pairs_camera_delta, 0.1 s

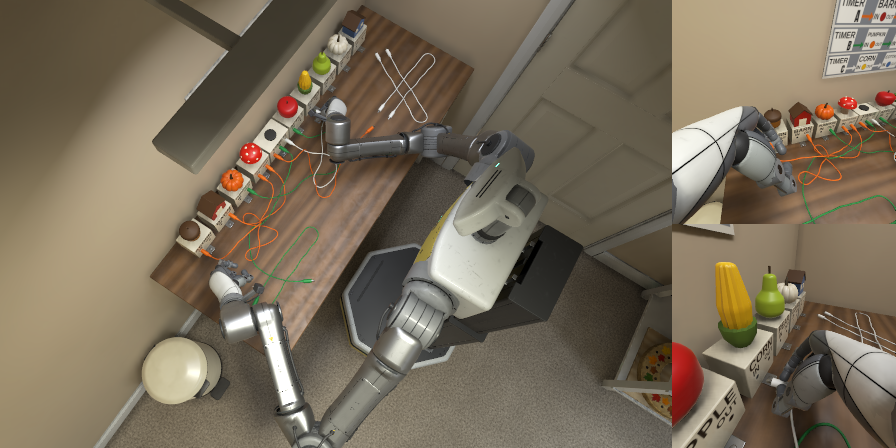R -53 -384 1658, -49 1 87, 49 -83 28, 0, tips 18 39 122, 20 59 123, 7 49 67, -11 46 60. L -263 124 1318, 24 -19 95, 84 53 -11, 5, tips 17 -36 122, 18 -66 124, 7 -47 80, -11 -44 72. Base. Camera 1513, 6 -29 -96

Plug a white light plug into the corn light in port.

R: position x=-5 y=-2 z=+3 rotation rx=+0.3 ry=+1.2 rz=+3.3 thumb thumb_x=+4 thumb_y=+19 thumb_z=-9 index index_x=+3 index_y=-16 index_z=-9 middle middle_x=+0 middle_y=+0 middle_z=+0 ring ring_x=+0 ring_y=-1 ring_z=+0 | L: position x=+0 y=+0 z=+0 rotation rx=+0.0 ry=+0.0 rz=+0.0 grip=-1 thumb thumb_x=+0 thumb_y=+0 thumb_z=+0 index index_x=+0 index_y=+1 index_z=+0 middle middle_x=+0 middle_y=+0 middle_z=+0 ring ring_x=+0 ring_y=+0 ring_z=+0
